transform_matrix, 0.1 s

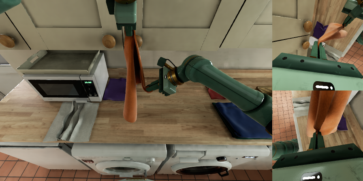R 467 -60 1242, 27 66 -70, 96 -11 27, 3. L 491 23 1478, 56 0 -83, -83 1 -56, 3. Base. Head 0 46. Camera 97 0 1605, 70 0 -72, 0 -100 0
right matrix: -0.097 0.957 0.272 0.467 0.747 -0.111 0.656 -0.060 0.658 0.267 -0.704 1.242; gripper: 0.003
left matrix: -0.006 -0.826 0.564 0.491 -1.000 0.006 -0.002 0.023 -0.002 -0.564 -0.826 1.478; gripper: 0.003
base: 0.000 0.000 0.000
head: 0.001 0.799

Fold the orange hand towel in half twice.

right matrix: -0.083 0.952 0.295 0.464 0.731 -0.143 0.667 -0.066 0.677 0.271 -0.684 1.245; gripper: 0.036
left matrix: -0.006 -0.824 0.566 0.491 -1.000 0.004 -0.004 0.024 0.001 -0.566 -0.824 1.481; gripper: 0.000
